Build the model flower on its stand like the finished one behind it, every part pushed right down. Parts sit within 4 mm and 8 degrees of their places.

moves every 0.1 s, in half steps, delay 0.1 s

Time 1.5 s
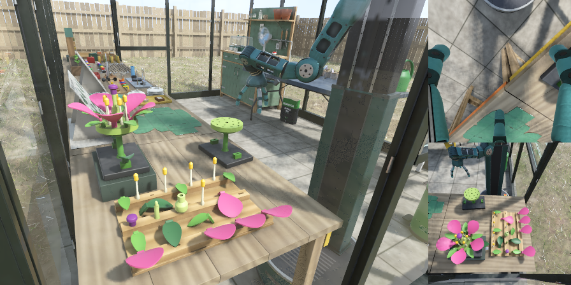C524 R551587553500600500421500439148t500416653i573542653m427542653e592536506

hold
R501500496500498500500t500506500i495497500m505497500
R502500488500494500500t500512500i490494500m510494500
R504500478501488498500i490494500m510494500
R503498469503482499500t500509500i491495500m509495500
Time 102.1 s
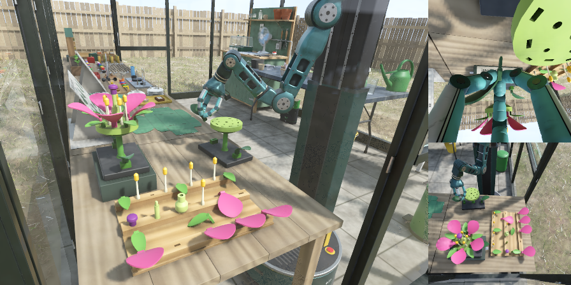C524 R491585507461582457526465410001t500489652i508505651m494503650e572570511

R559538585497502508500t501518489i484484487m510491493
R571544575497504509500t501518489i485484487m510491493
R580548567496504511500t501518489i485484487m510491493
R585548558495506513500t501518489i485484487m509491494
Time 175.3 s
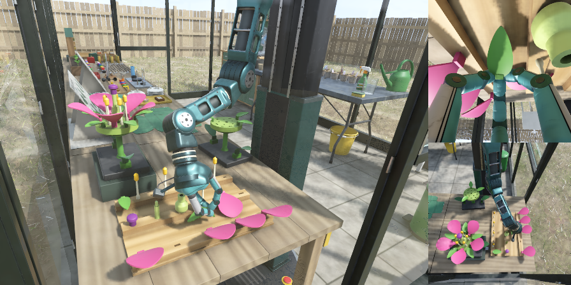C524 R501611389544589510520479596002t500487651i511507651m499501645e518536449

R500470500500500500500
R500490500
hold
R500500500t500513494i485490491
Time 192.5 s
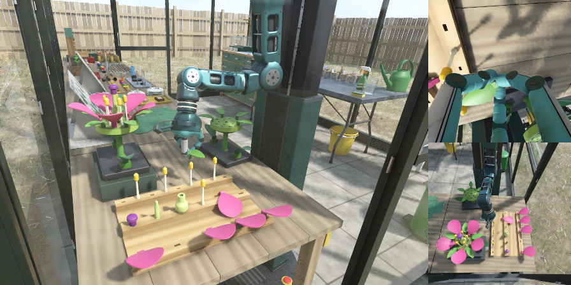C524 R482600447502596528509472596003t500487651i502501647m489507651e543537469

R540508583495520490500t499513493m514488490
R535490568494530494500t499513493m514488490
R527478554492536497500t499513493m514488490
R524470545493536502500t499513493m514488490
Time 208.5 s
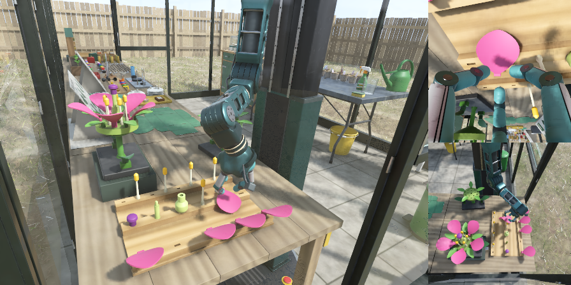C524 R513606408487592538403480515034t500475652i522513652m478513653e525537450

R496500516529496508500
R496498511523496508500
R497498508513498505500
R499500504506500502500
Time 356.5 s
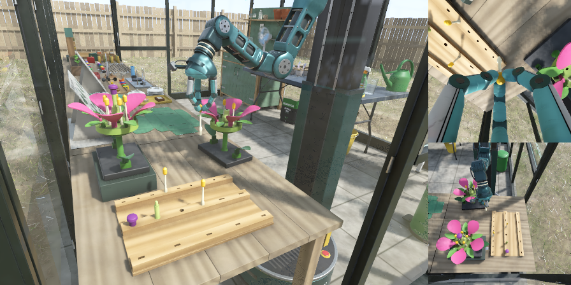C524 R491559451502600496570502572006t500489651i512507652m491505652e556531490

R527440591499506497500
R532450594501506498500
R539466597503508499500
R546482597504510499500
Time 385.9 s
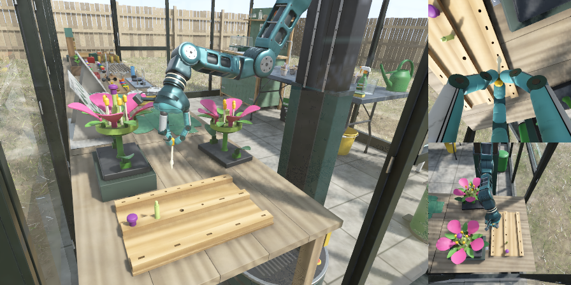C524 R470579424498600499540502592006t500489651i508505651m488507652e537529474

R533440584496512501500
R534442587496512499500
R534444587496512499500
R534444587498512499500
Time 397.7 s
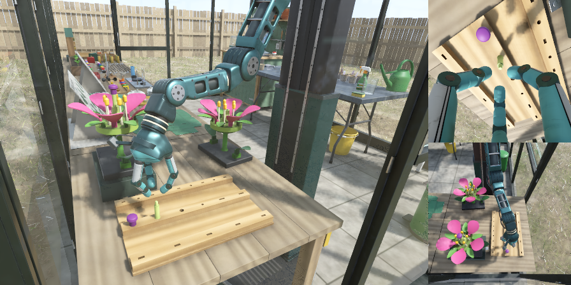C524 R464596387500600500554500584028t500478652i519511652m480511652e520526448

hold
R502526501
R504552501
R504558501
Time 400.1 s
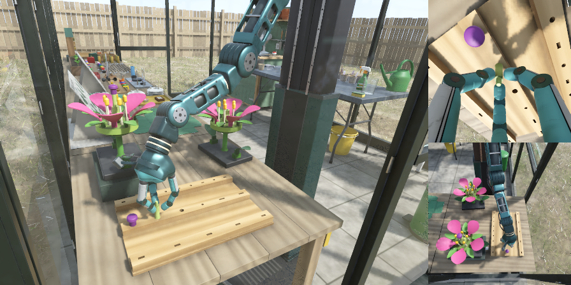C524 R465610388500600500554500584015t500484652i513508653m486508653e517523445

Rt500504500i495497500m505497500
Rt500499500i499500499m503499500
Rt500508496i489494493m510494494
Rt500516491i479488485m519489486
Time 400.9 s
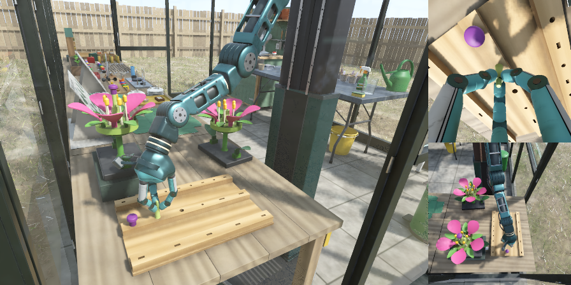C524 R465610388500600500554500584007t500487652i510506652m490506652e517523445

R500468500i482489488
R501452503
R501434509
R503424527500502500500t500516492i481488487m518489488
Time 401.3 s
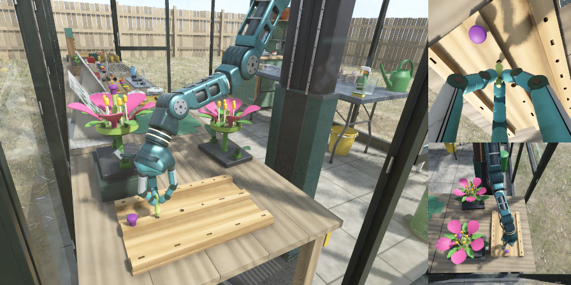C524 R465604388500600500554500584007t500487652i510505652m490506652e520526448

R508428554500504500500t500518490i478487484m521488485
R512436579501506498500t500520489i476485482m523486483
R516440591501508498500t500520488i475485481m524486482
R518444598500510500500i475485481
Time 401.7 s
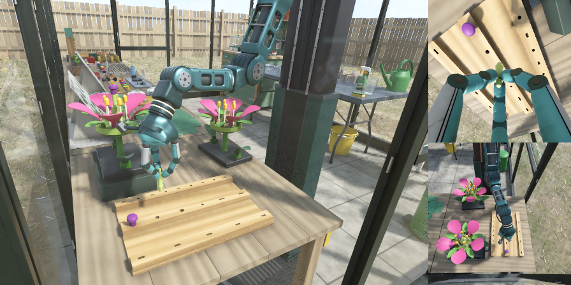C524 R467589398500600499556500583007t500487652i509505652m490506652e526532457

R520446599500510500500i475485481
R522448597500510500500
R522450597500510500500
R523454600501510498500
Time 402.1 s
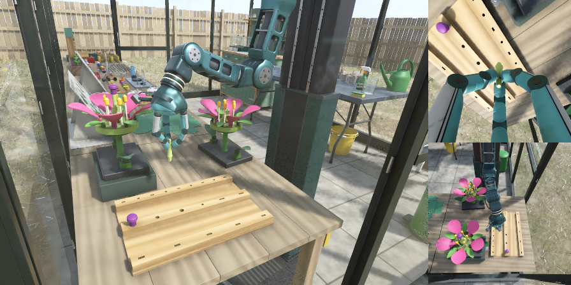C524 R470578416499600499561502579006t500487652i509505652m490506652e535536469

R525456601503512499500
R527458601503512499500
R529460602501514498500
R529462602501514498500i476484481
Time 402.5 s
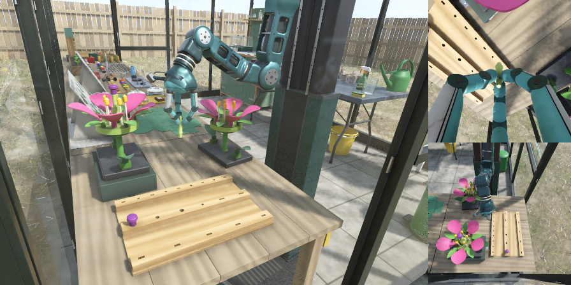C524 R476567440499600499568502573006t500487652i509505652m490506652e544538476

R531462603503514499500i476484481
R529462602503514499500t500520488i476484481
R529464602503516499500i476484481
R530466600503516499500i476484481
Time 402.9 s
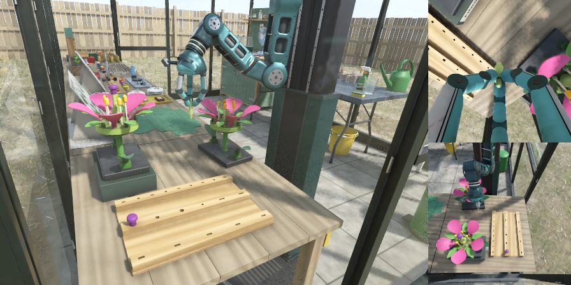C524 R483558461499600498575502566006t500487652i509505652m490506652e550538479

R530466594503514499500i476484481
R522474570503510499500i476484482m524485482
R509488535i476484482m524485482
Ri476484482m524485482
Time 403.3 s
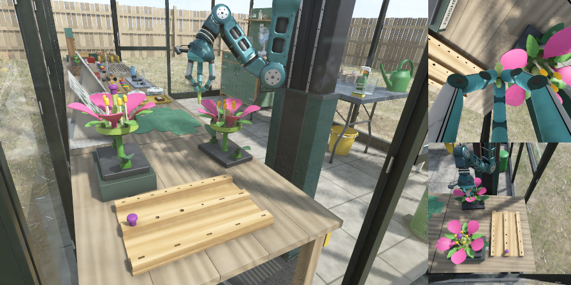C524 R489552480499600499582501558006t500487652i509505652m490506652e551538479

Rt500515492i482488488m517489488
Rt500514492i483488488m517489488
Ri483488488m517489488
Ri483488488m517489488 B499500500
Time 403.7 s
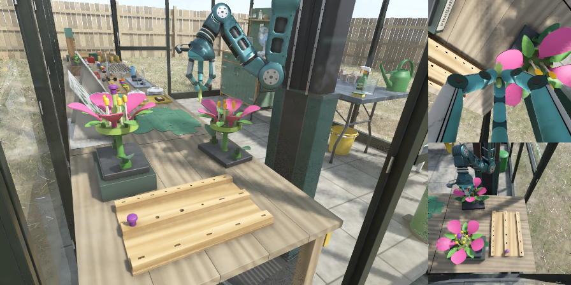C524 R489551481500600500582500558007t500487652i509505652m490506652e550538479

Ri483488488m517489489 B491500500
Ri483488488m516489489 B476500500
Ri483488488m516489488 B460500500
Ri483488488m516489488 B450500500
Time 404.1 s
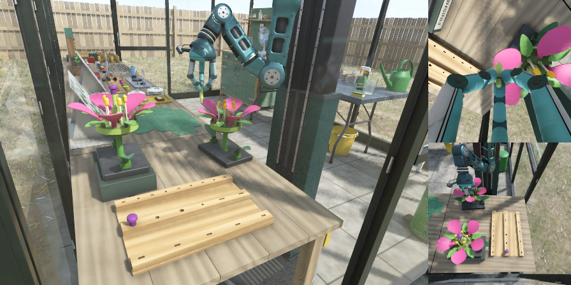C524 R491552482500600500582500558007t500487652i509505652m490506652e554538482

Ri483488488m516489488 B446500500
Ri483487488m516489489 B450500500
Ri483487488m516489489 B461500500
Ri483487488m516489489 B477500500
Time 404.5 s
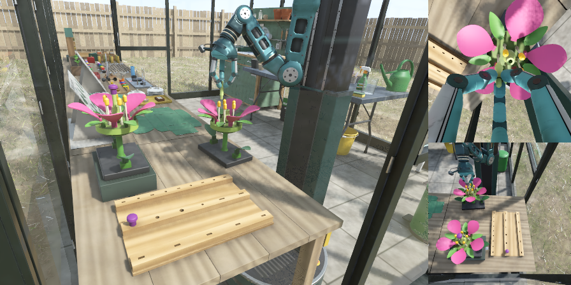C524 R511551496499600500582501558007t500487652i509505652m490506652e571538494

Ri483487488m516489489
Ri484487488m516489489
Ri484487488m516489489
R500500500i484487488m516489489
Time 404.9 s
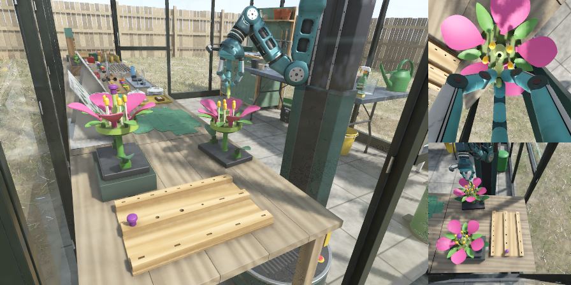C524 R515551499500600500582500558007t500487652i509505652m490506652e576538497

Ri484487488m516489489
Rt500515492i484487488m516489489
Ri484487488m516489489
Ri484487488m516489489
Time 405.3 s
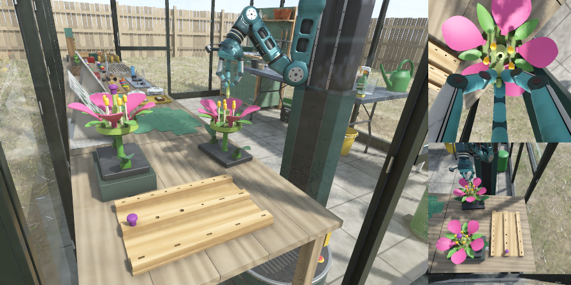C524 R515551499500600500582500558007t500487652i509505652m490506652e576538497

Ri484487488m516489489
Ri484487488m516489489
Ri484487489m516489490
Ri484487489m516489490
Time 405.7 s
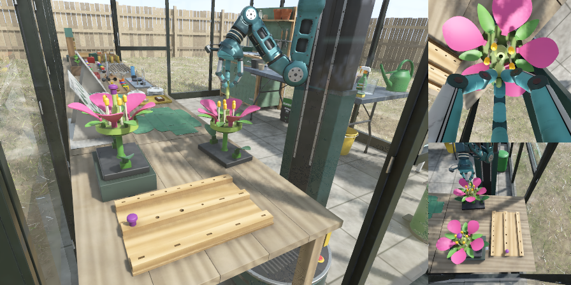C524 R514551498500600500582500558007t500487652i509505652m490506652e576538497

Ri484487488m516489489
Ri484487489m516489489
Ri484487489m516489489
R500502500i484487489m516489489
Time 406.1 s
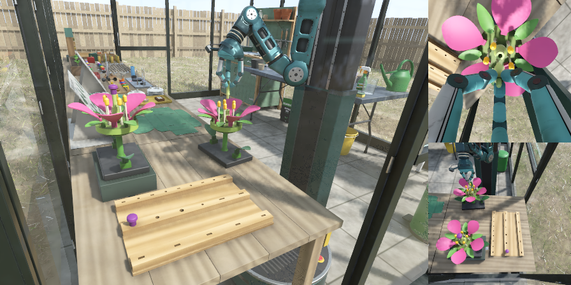C524 R515551499500600500582500558007t500487652i509505652m490506652e576538497

R501520503501500498500i484487488m516489489
R501544504i484486488m516489489
R501550503501500498500i484486488m516489489
R502542501i484486489m516489489
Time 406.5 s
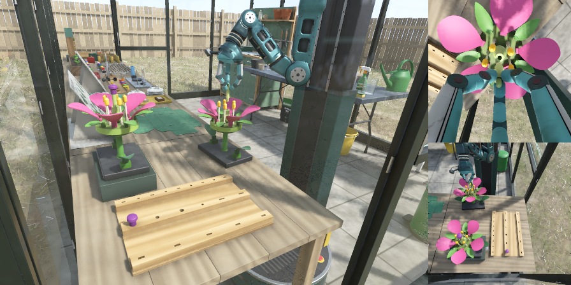C524 R515554499501600500582499557007t500487652i509505652m490506652e579538496

R500524500i484486489m516488489
R500510500i484486489m516488489
Ri484486488m516488489
Ri484486488m516488489
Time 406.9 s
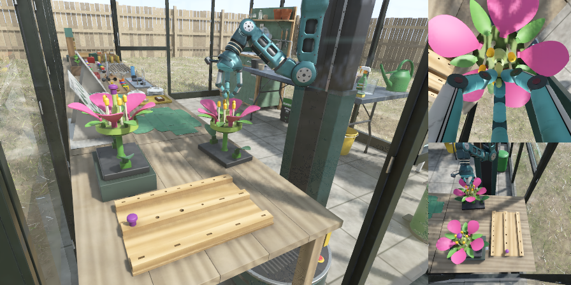C524 R515562499501600500582499557007t500487652i509505652m490506652e583538495

Ri484486488m516488489
R500502500i484486488m516488489
R500504500i484486488m516488489
R502506501i484486488m516488489
R502506501i484486488m516488489
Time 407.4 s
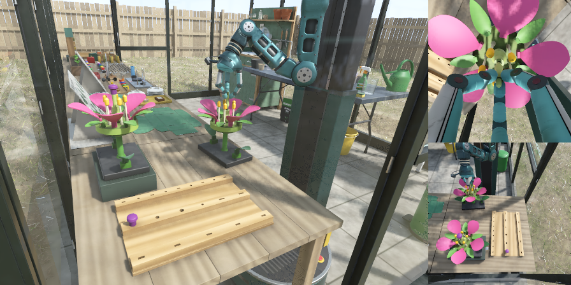C524 R515562499501600500582499557007t500487652i509505652m490506652e583538495

R500508500i484486488m516488489
R500512500i484486488m516488489
R500510500i484486488m516488489
Rt500517490i482485486m518487487
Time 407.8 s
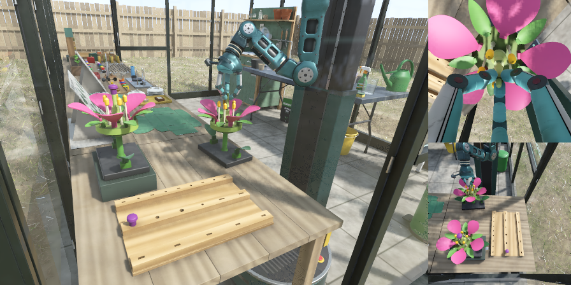C524 R515564499501600500582499557007t500487652i509505652m490506652e584538495

Rt500519489i480483484m521486485
Rt500521487i477482481m523484482
Rt500522487i476481480m525483481
R500508500t501525483i472479475m528481476
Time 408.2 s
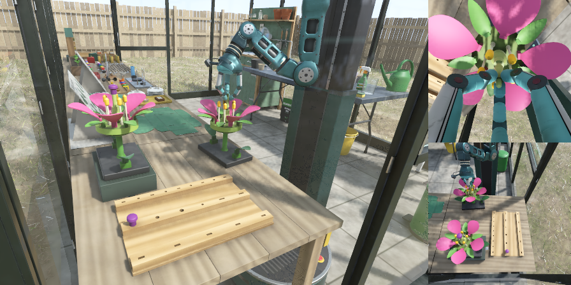C524 R515564499501600500582499558006t500487652i509505652m490506652e585538495

R500514500t501526483i471479474m529481475
R500518500i471479474m529481476
R501518498i471479474m528481476
R501520498i471479474m528481476
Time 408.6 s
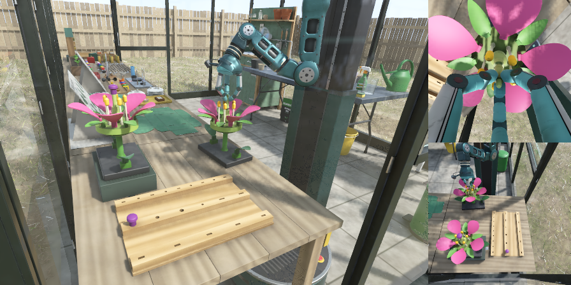C524 R515565499501600500582499557006t500488651i509505652m490506651e585538494

R500522500i471479474m528481476
R500524500i471479474m528481476
R502524501i471479474m528481476
R503520499t500525484i469482473m530483475
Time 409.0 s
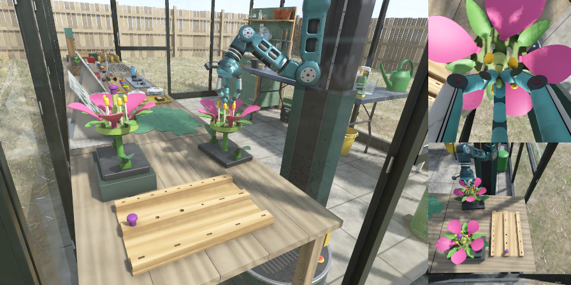C524 R514568499500600500582499557006t500488651i509505652m490506651e586538494

hold
R500510500499500496500
R500498500
R500496500
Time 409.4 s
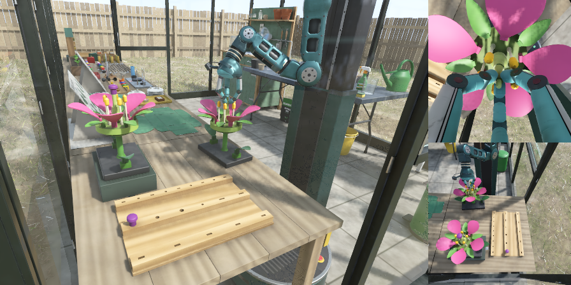C524 R515568499500600500582500558006t500488651i509505651m490505651e586538494

Rt500524485i470483475m529483476
Rt500518490i476486483m523487484
Ri477487483m522487484
Rt500517491i478488485m521488486
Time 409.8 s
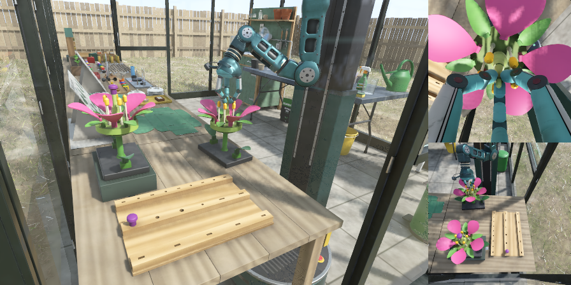C524 R515567499502600500582499557006t500487651i509505652m490506651e586538494

R498500499t500507497i490494495m509495495
Rt500500499i500500499m500500499
Rt500499500i501500500m499500500
Rt500499499i501501499m499501499
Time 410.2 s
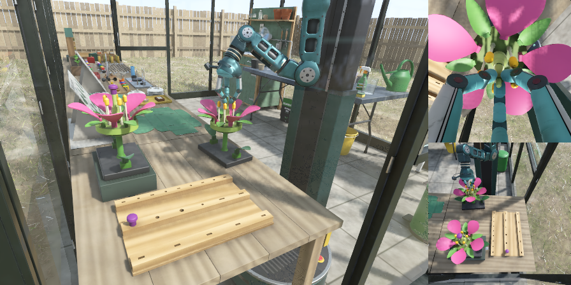C524 R515567499502600500582499557008t500486652i510506653m489506652e586538494

R498496499t500499499
R498488499i501500499
R500480500
R500474500
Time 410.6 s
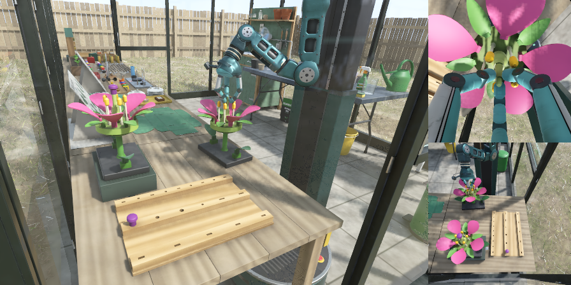C524 R515566499502600500582498558012t500485651i512507652m488507651e585538495

R500470500t500500501i502501501m499501501
R500468500i503502501m498501501
R500478500t500499501
Rm498501501
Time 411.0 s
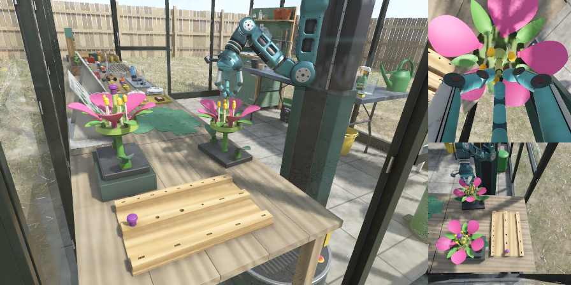C524 R515560499501600500582499558013t500484652i513507652m487507652e582538495

hold
R500500500
Rt500498500i502501500m498501500
R500490500t500492500i506504500m493504500
R503480499t500487500i511506500m489506500
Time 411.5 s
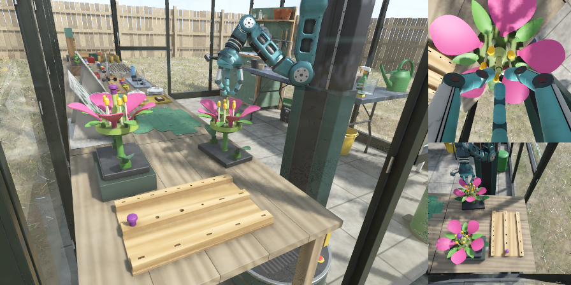C524 R515559499502600500582498558018t500483652i515509652m485509653e581538496

R494478487500498500500
R485486471499494497500
R473502446499492496500
R466518424498488495500
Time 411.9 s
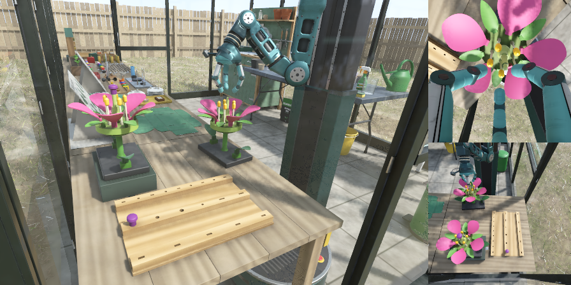C524 R513555495503600500580498560041t500471652i525514652m475514653e577538497

R462530412498486495500
R461536407498484495500
R463538404497484497500
R464540404497486497500
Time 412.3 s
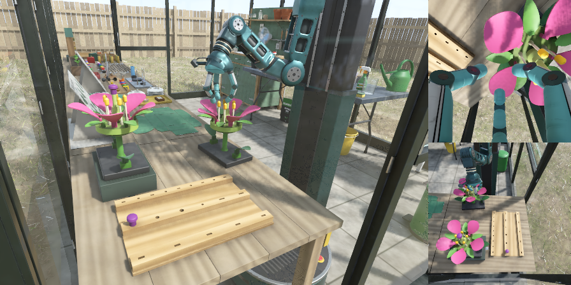C524 R505562476507600500573495568042t500470652i526515652m475515653e570538496

R468544406498488499500
R473548405497488501500
R479550405497488503500
R480552408499490504500
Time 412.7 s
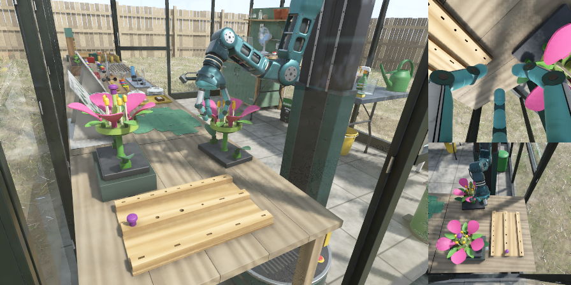C524 R499571456508600500567495574042t500470652i526515652m475515653e564537492

R482554408498490506500
R484556409498490506500
R487558408498490506500
R487558408498492506500
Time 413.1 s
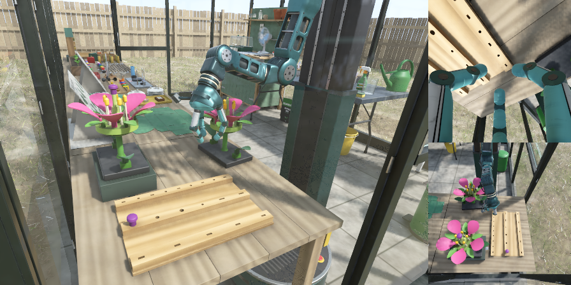C524 R496582436506600500561496579042t500470652i526515652m475515653e559536486

R487558408498492506500
R486558410498492506500
R488554415498492506500
R492548423498494506500
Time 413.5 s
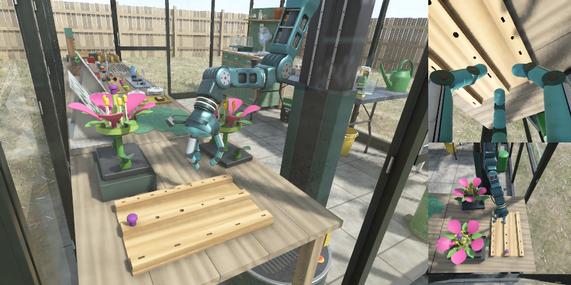C524 R493595417502600501556498583042t500470652i526515652m475515653e552532476

R494530451499496504500
R496512482
R498502499
hold
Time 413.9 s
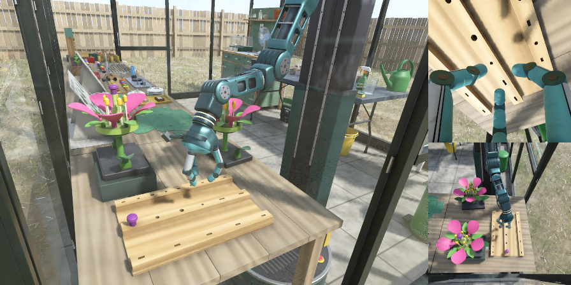C524 R492600408501600500554499584042t500470652i526515652m475515653e548528468

R499500502499500502500
hold
B502500500
R500500500 B511500500
